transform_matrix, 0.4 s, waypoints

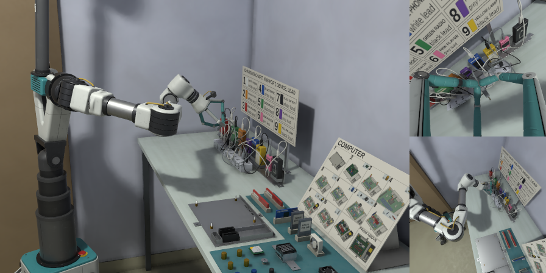R 685 -347 180, 70 -25 -67, -72 -16 -68, 2, tips 0 -5 166, 8 5 167, -6 2 166. Base. Camera -624 -1906 796, 58 76 -31, 80 -60 1
matrix: -0.057 -0.715 0.696 0.685 -0.955 -0.164 -0.247 -0.347 0.290 -0.679 -0.674 0.180; gripper: 0.002; thumb: 0.000 -0.005 0.166; index: 0.008 0.005 0.167; middle: -0.006 0.002 0.166
base: 0.000 0.000 0.000

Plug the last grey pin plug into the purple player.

matrix: -0.155 -0.467 0.871 0.792 -0.909 -0.278 -0.310 -0.332 0.387 -0.840 -0.381 0.186; gripper: 0.000; thumb: 0.000 -0.002 0.164; index: 0.002 0.001 0.163; middle: -0.001 0.001 0.164
